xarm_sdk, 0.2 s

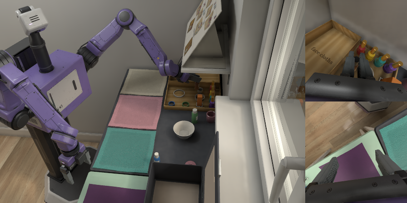R 427 -284 889, 0 0 -100, 0 100 0, 94. L 603 488 867, 56 61 -56, 74 -67 1, 14. Base. Camera 1075 -710 1829, -41 63 -66, 87 49 -7
right.set_servo_cartesian([426.9, -284.3, 889.3, -180.0, 0.0, -180.0])
right.set_gripper_position(850)
left.set_servo_cartesian([602.6, 487.9, 867.0, 179.2, -55.9, 48.3])
left.set_gripper_position(126)
base.move(0.0, 0.0, 0.0)

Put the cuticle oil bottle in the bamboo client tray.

right.set_servo_cartesian([426.9, -284.5, 889.2, -180.0, 0.0, -180.0])
left.set_servo_cartesian([611.6, 504.0, 861.8, 179.2, -55.8, 50.3])
left.set_gripper_position(104)
base.move(-0.1, 0.0, 0.0)
